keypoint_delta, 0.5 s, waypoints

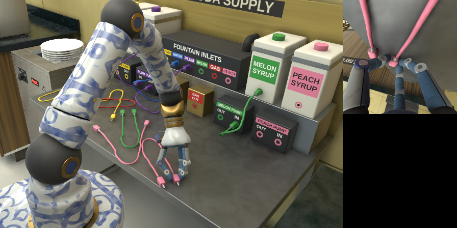R 53 631 740, 14 85 -51, 98 -4 21, 14, tips 0 -31 146, 5 3 147, -7 3 148. Base. Camera 648, 2 49 87, 100 -4 0

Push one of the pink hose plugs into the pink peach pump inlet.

R501466499494501500507500502t500521492i475486481m527485479
